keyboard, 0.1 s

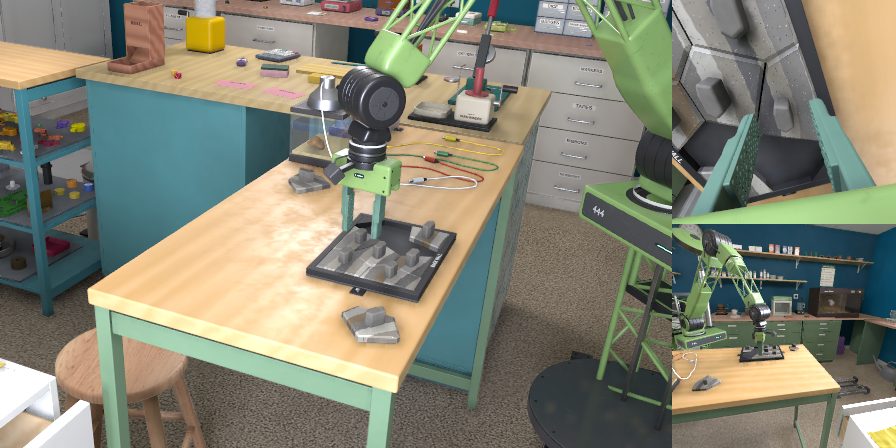R 76 521 1133, 1 100 -1, -87 1 50, 46. Base. Camera 554, 2 41 91, 100 -6 0

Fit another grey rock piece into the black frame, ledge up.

> a2 r10 w7 q2
